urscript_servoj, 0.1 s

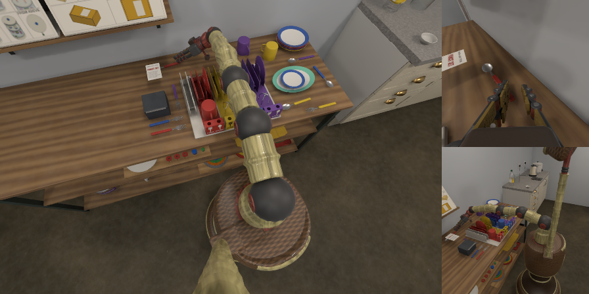R joints 14 79 11 19 59 60 -89, 995 -21 37, 49 65 -58, 77 -64 -7, 28. Torso joints 127. Base. Camera 34 164 835, 36 -18 -92, -44 -90 0
servoj([0.2389, 1.3781, 0.1935, 0.3277, 1.0329, 1.0546, -1.5454])
rq_move(200)
set_torso([0.127])
set_base([0.000, 0.000, 0.0000])

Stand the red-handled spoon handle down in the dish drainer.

servoj([0.2799, 1.4662, 0.1024, 0.2847, 0.9992, 1.1104, -1.5200])
set_base([0.000, 0.000, -0.0001])
